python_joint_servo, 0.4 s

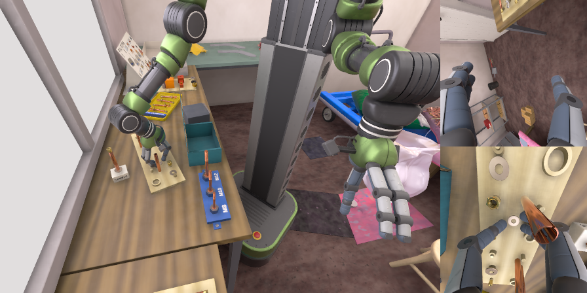R joints 3 16 40 2 -96 3, 412 -234 28, 0 0 -100, 99 -11 0, 21, tips 0 -20 145, 12 19 146, -12 18 146. L joints 29 -23 122 0 -94 1, 379 388 273, 62 35 -70, -61 -35 -71, 126, tips 0 75 145, 12 -74 147, -12 -74 147. Torso joints 843. Base. Camera 697 317 601, -58 -49 -65, -65 76 1
right.servo_j([0.053, 0.276, 0.701, 0.038, -1.671, 0.044])
right.gripper.move(0.021)
right.move_thumb(0.000, -0.020, 0.145)
right.move_index(0.012, 0.019, 0.146)
right.move_middle(-0.012, 0.018, 0.146)
left.servo_j([0.508, -0.399, 2.125, -0.001, -1.634, 0.012])
left.gripper.move(0.126)
left.move_thumb(0.000, 0.075, 0.145)
left.move_index(0.012, -0.074, 0.147)
left.move_middle(-0.012, -0.074, 0.147)
torso.move(0.843)
base.move(0.000, 0.000, 0.000)

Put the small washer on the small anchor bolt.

right.servo_j([0.055, 0.278, 0.697, 0.037, -1.668, 0.043])
right.gripper.move(0.013)
right.move_thumb(0.000, -0.016, 0.145)
right.move_index(0.012, 0.014, 0.146)
right.move_middle(-0.012, 0.014, 0.146)
